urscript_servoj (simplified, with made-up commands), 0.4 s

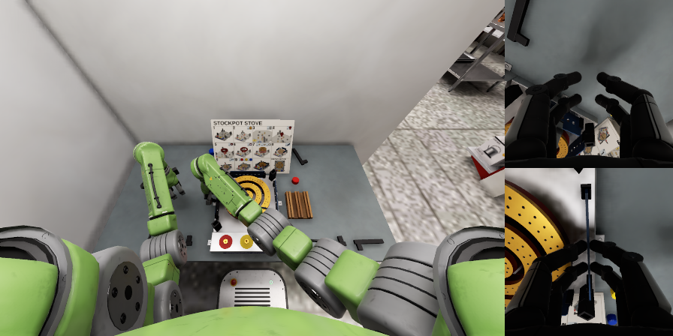R joints -44 23 25 47 140 116 95, 462 168 94, 2 0 -100, 0 100 0, 1, tips 18 -9 146, 18 8 146, -18 8 147, -18 -9 147. L joints 20 -9 50 70 58 -145 -108, 466 338 149, 0 -1 -100, 82 57 -1, 20, tips 19 18 146, 18 -18 147, -18 -18 147, -18 18 147. Torso joints 827. Base. Head 0 55. Camera 105 2 843, 57 0 -82, 0 -100 0
right: servoj([-0.7712, 0.4066, 0.4302, 0.8288, 2.4496, 2.0265, 1.6616])
right: rq_move(252)
right: set_thumb([0.018, -0.009, 0.146])
right: set_index([0.018, 0.008, 0.146])
right: set_middle([-0.018, 0.008, 0.147])
right: set_ring([-0.018, -0.009, 0.147])
left: servoj([0.3514, -0.1532, 0.8744, 1.2215, 1.0162, -2.5340, -1.8773])
left: rq_move(214)
left: set_thumb([0.019, 0.018, 0.146])
left: set_index([0.018, -0.018, 0.147])
left: set_middle([-0.018, -0.018, 0.147])
left: set_ring([-0.018, 0.018, 0.147])
set_torso([0.827])
set_base([0.000, 0.000, 0.0000])
set_head([0.0009, 0.9606])

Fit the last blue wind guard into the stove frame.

right: servoj([-0.7719, 0.4034, 0.4315, 0.8315, 2.4493, 2.0264, 1.6619])
right: rq_move(245)
right: set_thumb([0.018, -0.011, 0.145])
right: set_index([0.018, 0.011, 0.146])
right: set_middle([-0.018, 0.011, 0.146])
right: set_ring([-0.018, -0.011, 0.146])
left: servoj([0.3515, -0.1555, 0.8764, 1.2228, 1.0174, -2.5355, -1.8763])
left: rq_move(213)
left: set_ring([-0.018, 0.019, 0.147])
